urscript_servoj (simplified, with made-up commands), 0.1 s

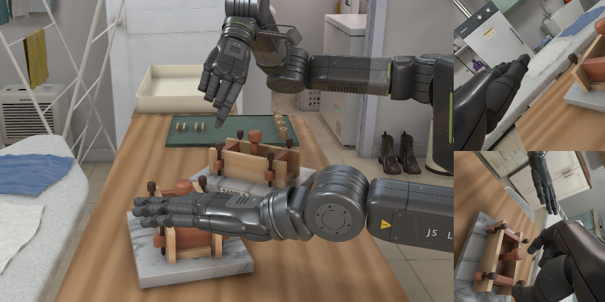R joints 97 29 -54 86 84 -81 -25, 582 -81 220, 32 -4 -95, 27 96 5, 32, tips 15 14 125, 15 79 126, 6 43 74, -10 41 66, -21 39 59. L joints 97 51 -88 83 97 -25 -9, 680 195 109, 39 -29 -87, -70 52 -49, 29, tips 55 -104 74, 26 -141 101, 4 -155 100, -17 -145 97, -40 -123 85. Torso joints 203. Base. Camera 806 837 506, -23 -91 -35, -97 25 0
right: servoj([1.6901, 0.5141, -0.9504, 1.5010, 1.4684, -1.4195, -0.4443])
right: rq_move(170)
right: set_thumb([0.015, 0.014, 0.125])
right: set_index([0.015, 0.079, 0.126])
right: set_middle([0.006, 0.043, 0.074])
right: set_ring([-0.010, 0.041, 0.066])
right: set_little([-0.021, 0.039, 0.059])
left: servoj([1.6957, 0.8842, -1.5409, 1.4558, 1.6987, -0.4426, -0.1539])
left: rq_move(177)
left: set_thumb([0.055, -0.104, 0.074])
left: set_index([0.026, -0.141, 0.101])
left: set_middle([0.004, -0.155, 0.100])
left: set_ring([-0.017, -0.145, 0.097])
left: set_little([-0.040, -0.123, 0.085])
set_torso([0.203])
set_base([0.000, 0.000, 0.0000])

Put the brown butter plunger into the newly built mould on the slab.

right: servoj([1.6902, 0.5114, -0.9520, 1.5011, 1.4672, -1.4192, -0.4417])
right: rq_move(169)
right: set_index([0.015, 0.080, 0.126])
left: servoj([1.6961, 0.8853, -1.5401, 1.4563, 1.6998, -0.4436, -0.1550])
left: set_index([0.026, -0.143, 0.097])
left: set_middle([0.004, -0.156, 0.100])
left: set_little([-0.040, -0.122, 0.086])
